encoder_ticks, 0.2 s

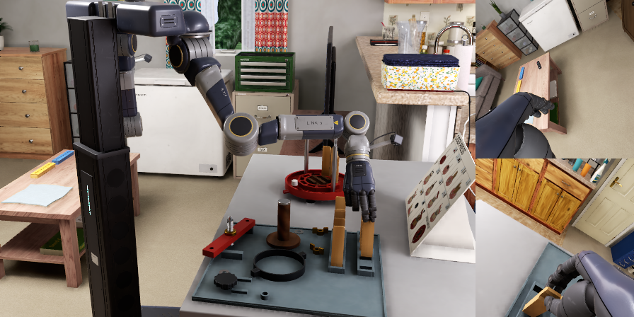R joints 89 54 -62 58 8 -90 103, 244 -740 147, 9 -12 -99, -78 -62 0, 3, tips 15 37 124, 24 55 125, 6 54 125, -10 40 63, -21 39 57. L joints 45 9 17 134 0 -110 -1, 238 448 255, 0 -9 -100, -48 -87 8, 96, tips 15 12 123, 21 -106 124, 4 -106 125, -13 -107 122, -28 -104 102. Torso joints 699. Base. Camera -802 -1464 715, 61 72 -32, 76 -65 -1
3062,2660,1345,2707,2134,1025,3225,3,15,37,124,24,55,125,6,54,125,-10,40,63,-21,39,57,2560,2146,2246,3576,2051,792,2041,96,15,12,123,21,-106,124,4,-106,125,-13,-107,122,-28,-104,102,699,0,0,2048

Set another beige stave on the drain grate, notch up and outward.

3066,2668,1352,2723,2137,1005,3215,0,17,53,118,22,47,122,6,45,121,-10,40,61,-20,40,54,2560,2146,2246,3576,2051,792,2041,96,15,12,123,21,-106,124,4,-106,125,-13,-107,122,-28,-104,102,699,0,0,2048
